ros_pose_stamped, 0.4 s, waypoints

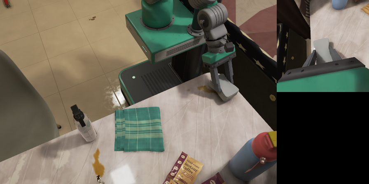R 12 451 47, -5 53 -85, 100 9 0, 50. Camera 490 786 776, -20 -52 -83, -90 43 -5
pose: {position: {x: 0.0124, y: 0.4507, z: 0.0469}, orientation: {x: -0.648, y: -0.711, z: -0.186, w: 0.202}}
gripper: {position: 0.0502}

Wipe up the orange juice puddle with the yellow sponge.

pose: {position: {x: 0.0100, y: 0.4509, z: 0.0294}, orientation: {x: -0.647, y: -0.711, z: -0.186, w: 0.203}}
gripper: {position: 0.0902}
